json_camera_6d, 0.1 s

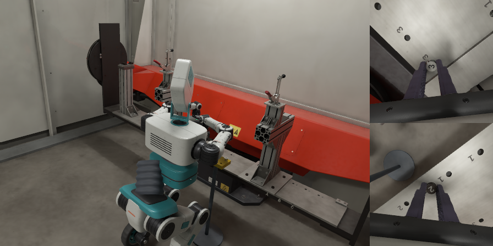R 122 207 2037, -7 91 41, -5 -41 91, 23. L 77 98 2276, -7 91 41, -96 5 -27, 23. Base. Camera 1043, 7 -91 -41
{"right": {"position": [0.122, 0.207, 2.037], "rotation": [-0.997, -0.044, -0.070, -0.046, -0.410, 0.911], "gripper": 0.023}, "left": {"position": [0.077, 0.098, 2.276], "rotation": [0.260, 0.414, -0.872, -0.963, 0.046, -0.265], "gripper": 0.023}, "base": [0.000, 0.000, 0.000]}

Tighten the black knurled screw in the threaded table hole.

{"right": {"position": [0.122, 0.208, 2.037], "rotation": [-0.892, -0.238, 0.385, 0.447, -0.334, 0.830], "gripper": 0.013}, "left": {"position": [0.076, 0.099, 2.276], "rotation": [-0.243, 0.381, -0.892, -0.968, -0.160, 0.195], "gripper": 0.014}, "base": [0.000, 0.000, 0.000]}
